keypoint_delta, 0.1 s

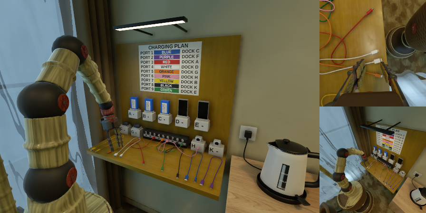R -279 498 887, 16 98 -9, -50 1 -87, 50. Base. Camera 552, 0 26 97, 100 0 0

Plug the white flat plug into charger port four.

R499500495489499515517499502 B500500500
